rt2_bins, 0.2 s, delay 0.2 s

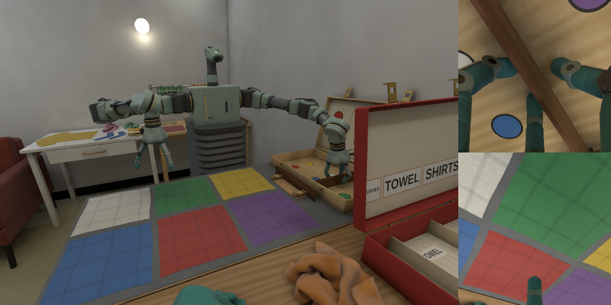R 406 -356 167, 0 0 -100, 0 100 0, 142, tips 0 -82 147, 71 41 147, -71 41 147. L 622 390 36, 3 21 -98, 100 -2 2, 36, tips 0 26 147, 22 -13 147, -22 -13 146. Base. Camera 1243 -359 484, -88 32 -34, 35 93 -3

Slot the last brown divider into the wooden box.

0 128 128 128 128 128 128 0 128 128 128 128 128 128 128 128 128 127 125 146 121 130 121 192 128 128 128 128 128 128 128 128 128 128 128 128
